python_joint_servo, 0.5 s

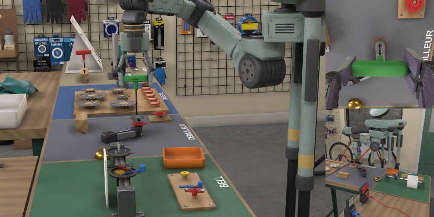R joints 54 115 -70 115 -59 96 143, 609 74 153, 0 0 -100, -97 -24 0, 73. Torso joints 610. Base. Camera 309 1680 452, 13 -96 -23, -99 -13 -1
arm.servo_j([0.947, 2.006, -1.216, 2.004, -1.028, 1.681, 2.495])
arm.gripper.move(0.073)
torso.move(0.610)
base.move(0.000, 0.000, 0.000)

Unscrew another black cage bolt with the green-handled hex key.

arm.servo_j([0.962, 2.038, -1.241, 2.012, -1.012, 1.640, 2.651])
arm.gripper.move(0.064)
